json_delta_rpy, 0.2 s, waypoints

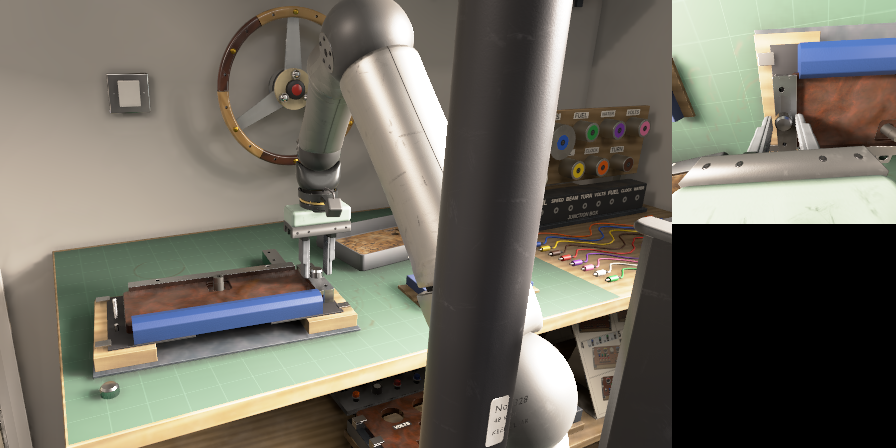R 572 -43 922, 1 0 -100, 4 100 0, 33. Base. Camera -287 352 1333, 84 -43 -32, -44 -90 2

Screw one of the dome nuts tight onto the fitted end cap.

{"arm": {"position": {"x": 0.0, "y": -0.1, "z": 0.0}, "grip": 0.35}, "base": {"forward": 0.0, "left": -0.2, "turn_left": 0.0}}
